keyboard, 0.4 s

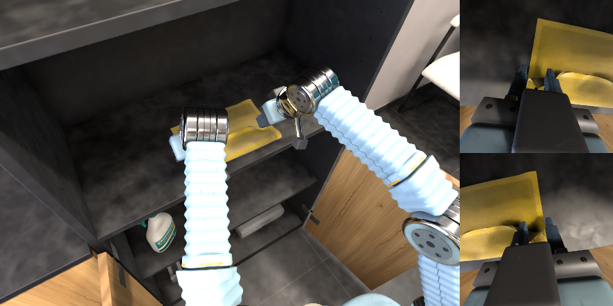R 97 550 522, -24 85 47, 89 0 45, 35. L -97 550 423, -24 86 46, 89 0 46, 35. Camera 1437, 0 80 60, 100 0 0

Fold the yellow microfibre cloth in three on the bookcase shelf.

R> d6 r2 w6 z5 L> a8 r3 s1 z5
